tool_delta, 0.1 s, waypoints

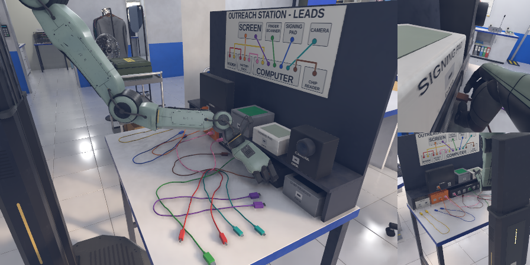R 242 532 761, 43 89 16, 40 -3 -92, 13, tips 21 33 129, 23 78 131, 8 52 84, -14 50 73. Camera 566, -1 42 91, 100 1 0

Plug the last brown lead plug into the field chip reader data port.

R501500500500500500499t501501500i500500500m500501505r500499506
